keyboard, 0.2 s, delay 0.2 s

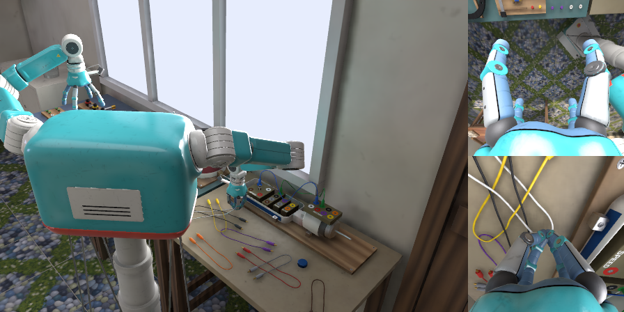R 26 1013 1318, -1 100 -1, 98 1 17, 1, tips 0 -5 124, 3 0 126, 0 9 125, -4 0 122. L -557 572 1368, 0 100 0, 100 0 -5, 126, tips 0 73 123, 73 0 123, 0 -73 123, -73 0 123. Base. Camera 1046, 1 50 87, 100 -2 0

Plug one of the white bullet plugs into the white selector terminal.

R> d9 r39 w3 q10 j2 x1
